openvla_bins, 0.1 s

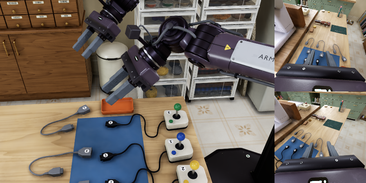R -166 -123 826, -64 77 -3, -62 -49 62, 46. L -66 4 662, -74 63 23, -28 -60 75, 38. Camera 648, 0 -78 -62

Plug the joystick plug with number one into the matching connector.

128 134 132 128 128 128 106 128 134 132 128 128 128 87
